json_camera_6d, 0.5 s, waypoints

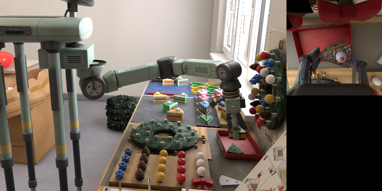R 359 143 1159, 16 95 25, -17 28 -94, 83. Base. Camera 553, 1 -96 -29
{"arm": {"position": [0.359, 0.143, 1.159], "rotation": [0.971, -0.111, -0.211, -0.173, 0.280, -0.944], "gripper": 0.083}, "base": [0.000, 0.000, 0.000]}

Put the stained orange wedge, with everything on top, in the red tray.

{"arm": {"position": [0.358, 0.174, 1.168], "rotation": [0.972, -0.111, -0.209, -0.171, 0.280, -0.945], "gripper": 0.077}, "base": [0.000, 0.000, 0.000]}
